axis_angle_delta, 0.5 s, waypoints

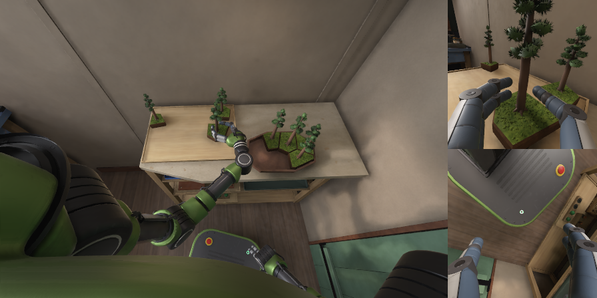R 116 -173 527, 13 16 -98, 63 75 20, 126, tips 0 -75 146, 12 74 147, -12 74 147. L 605 172 945, 50 86 -7, 86 -50 0, 33, tips 0 25 146, 12 -24 147, -12 -24 147. Camera 97 15 1626, 50 12 -86, 24 -97 0

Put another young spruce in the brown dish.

right position: -0.1 0.0 0.0; rotation: 0.38 -0.89 -0.24 0.4; thumb: 0.0 0.0 0.0; index: 0.0 0.0 0.0; middle: 0.0 0.0 0.0
left position: 0.0 0.0 0.0; rotation: 0.01 -0.06 -1.00 0.9; gripper: 1.3; thumb: 0.0 -1.2 0.0; index: 0.0 0.9 0.0; middle: 0.0 0.9 0.0
